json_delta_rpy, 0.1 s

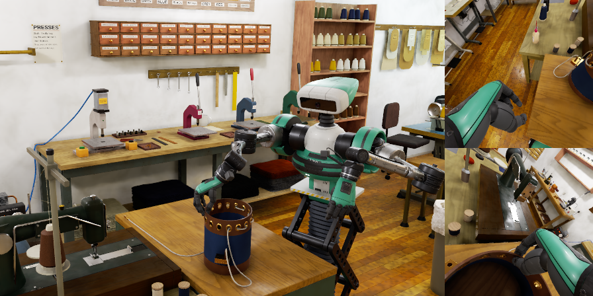R 683 -122 1050, 0 -1 -100, 61 -79 1, 0, tips 16 40 124, 20 52 125, 8 54 125, -13 53 122, -27 51 110. L 492 266 1094, -16 -43 -89, -85 -40 35, 8, tips 15 -31 124, 15 -63 126, 7 -44 74, -10 -40 66, -22 -39 59. Base. Camera 1875 933 1708, -75 -61 -25, -64 77 2

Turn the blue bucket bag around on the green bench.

{"right": {"position": {"x": -11.3, "y": -11.0, "z": 0.2}, "rotation": {"roll": -0.1, "pitch": 0.3, "yaw": -5.6}}}
